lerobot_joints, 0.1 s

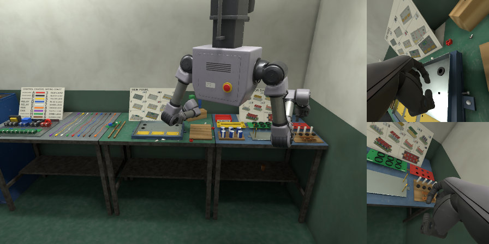R joints 2 12 124 9 -89 7, 461 -310 1007, 0 0 -100, 100 0 0, 11, tips 15 28 108, 22 65 109, 5 43 74, -11 40 66, -27 38 59. L joints -15 20 99 -26 -85 70, 305 509 855, -24 20 -95, -39 -91 -9, 5, tips 15 -32 108, 22 -60 109, 5 -43 74, -11 -40 66, -27 -38 60. Torso joints 552. Base. Camera -1068 -463 1599, 76 51 -40, 55 -83 -1
{"right_j1.pos": 2.5, "right_j2.pos": 11.7, "right_j3.pos": 124.3, "right_j4.pos": 9.4, "right_j5.pos": -89.2, "right_j6.pos": 6.6, "right_grip.pos": 11, "right_thumb_x.pos": 15.3, "right_thumb_y.pos": 28.1, "right_thumb_z.pos": 108.2, "right_index_x.pos": 22.5, "right_index_y.pos": 64.6, "right_index_z.pos": 109.4, "right_middle_x.pos": 5.0, "right_middle_y.pos": 43.3, "right_middle_z.pos": 74.0, "right_ring_x.pos": -11.3, "right_ring_y.pos": 39.9, "right_ring_z.pos": 65.8, "right_little_x.pos": -27.1, "right_little_y.pos": 38.1, "right_little_z.pos": 59.3, "left_j1.pos": -15.0, "left_j2.pos": 20.4, "left_j3.pos": 98.7, "left_j4.pos": -25.9, "left_j5.pos": -84.6, "left_j6.pos": 69.8, "left_grip.pos": 5, "left_thumb_x.pos": 15.4, "left_thumb_y.pos": -32.1, "left_thumb_z.pos": 108.3, "left_index_x.pos": 22.1, "left_index_y.pos": -60.3, "left_index_z.pos": 109.4, "left_middle_x.pos": 5.0, "left_middle_y.pos": -43.2, "left_middle_z.pos": 74.1, "left_ring_x.pos": -11.3, "left_ring_y.pos": -40.0, "left_ring_z.pos": 66.0, "left_little_x.pos": -27.0, "left_little_y.pos": -37.6, "left_little_z.pos": 59.6, "t1.pos": 552.5, "forward.pos": 0.0, "left.pos": 0.0, "turn_left.pos": 0.0}

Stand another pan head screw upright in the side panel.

{"right_j1.pos": 2.6, "right_j2.pos": 11.7, "right_j3.pos": 124.2, "right_j4.pos": 9.4, "right_j5.pos": -89.2, "right_j6.pos": 6.6, "right_grip.pos": 11, "right_thumb_x.pos": 15.3, "right_thumb_y.pos": 28.7, "right_thumb_z.pos": 108.1, "right_index_x.pos": 22.4, "right_index_y.pos": 64.4, "right_index_z.pos": 109.3, "right_middle_x.pos": 5.0, "right_middle_y.pos": 44.0, "right_middle_z.pos": 73.7, "right_ring_x.pos": -11.4, "right_ring_y.pos": 39.9, "right_ring_z.pos": 65.9, "right_little_x.pos": -27.2, "right_little_y.pos": 38.0, "right_little_z.pos": 59.4, "left_j1.pos": -13.0, "left_j2.pos": 20.1, "left_j3.pos": 96.9, "left_j4.pos": -25.8, "left_j5.pos": -84.6, "left_j6.pos": 71.0, "left_grip.pos": 6, "left_thumb_x.pos": 15.5, "left_thumb_y.pos": -31.1, "left_thumb_z.pos": 108.3, "left_index_x.pos": 22.2, "left_index_y.pos": -61.4, "left_index_z.pos": 109.4, "left_middle_x.pos": 5.0, "left_middle_y.pos": -43.3, "left_middle_z.pos": 73.8, "left_ring_x.pos": -11.5, "left_ring_y.pos": -40.1, "left_ring_z.pos": 65.8, "left_little_x.pos": -27.3, "left_little_y.pos": -37.5, "left_little_z.pos": 59.3, "t1.pos": 552.4, "forward.pos": 0.2, "left.pos": -0.1, "turn_left.pos": 0.0}
